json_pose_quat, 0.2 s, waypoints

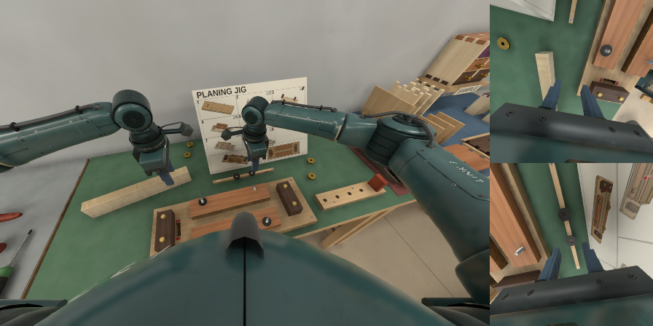R 493 -27 69, 1 1 -100, 96 27 1, 41. L 393 218 132, 1 1 -100, -96 -26 -1, 38. Base. Head 0 49. Camera 107 0 510, 66 0 -75, 0 -100 0
{"right": {"position": [0.493, -0.027, 0.069], "rotation": [0.001, -0.606, -0.796, -0.006], "gripper": 0.041}, "left": {"position": [0.393, 0.218, 0.132], "rotation": [0.009, -0.795, 0.607, -0.001], "gripper": 0.038}, "base": [0.000, 0.000, 0.000], "head": [-0.001, 0.851]}

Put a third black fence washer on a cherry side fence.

{"right": {"position": [0.493, -0.027, 0.047]}}
